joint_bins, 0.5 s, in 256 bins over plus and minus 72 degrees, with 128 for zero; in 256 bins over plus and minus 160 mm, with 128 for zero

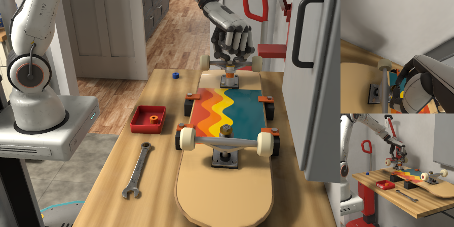R joints -32 19 94 -69 73 58, 646 192 129, -2 -22 -98, 88 -47 9, 1, tips 25 49 155, 27 81 157, 9 62 94, -14 58 84, -30 58 76. Torso joints 492. Base. Camera 647 -902 573, -16 85 -50, 99 16 -4

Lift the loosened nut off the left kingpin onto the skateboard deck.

140 116 139 170 85 65 0 128 128 128 128 128 128 128 129 125 128 129 126 128 129 126 128 128 128 128
